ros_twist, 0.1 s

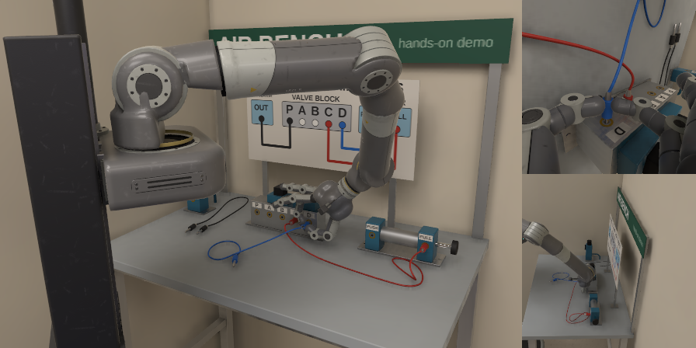R 486 319 51, -45 54 -71, -43 56 71, 6, tips 0 -17 157, 30 94 176, 0 13 160, -30 126 155. Base. Camera -45 -841 577, 32 91 -28, 94 -34 -3

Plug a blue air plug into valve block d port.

twist: {linear: {x: 0.026, y: 0.016, z: 0.000}, angular: {x: 0.11, y: -0.23, z: -0.25}}
gripper: {position: 0.000}
thumb: {thumb_x: 0.000, thumb_y: 0.000, thumb_z: 0.000}
index: {index_x: 0.000, index_y: 0.000, index_z: 0.000}
middle: {middle_x: 0.000, middle_y: 0.000, middle_z: 0.000}
ring: {ring_x: 0.000, ring_y: 0.000, ring_z: 0.000}
cmd_vel: {linear: {x: 0.000, y: 0.000}, angular: {z: 0.00}}
